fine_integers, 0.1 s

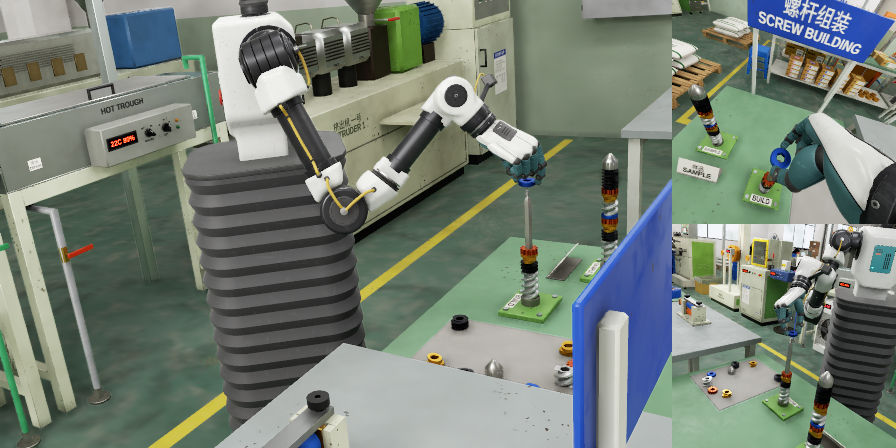R 490 -308 285, 27 26 -93, 69 -72 0, 18, tips 15 24 124, 15 69 125, 7 45 63, -10 43 56, -22 42 51. Base. Camera 38 -1714 728, 4 94 -33, 99 -8 -11
49027,-30751,28481,-27394,-11036,-5288,1761,1534,2423,12414,1480,6879,12538,673,4490,6293,-997,4294,5646,-2209,4207,5143,0,0,0

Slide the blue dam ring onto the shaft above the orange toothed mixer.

48992,-30885,28055,-27399,-11028,-5301,233,1615,3246,12264,1594,5983,12335,673,4492,6285,-1004,4310,5624,-2148,4134,5207,-2,-12,2
